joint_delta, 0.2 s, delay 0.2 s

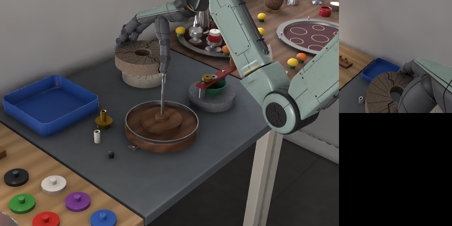R joints 81 24 109 23 -95 4, 293 -559 223, 33 9 -94, 36 -93 4, 115, tips 22 -15 146, 28 135 144, 5 134 147, -17 127 145. Torso joints 715. Base. Camera 871 519 854, -44 -71 -55, -86 50 4

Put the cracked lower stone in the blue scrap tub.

R406564371354617647500t495545501i499460508m501478502r501491502 B500500500
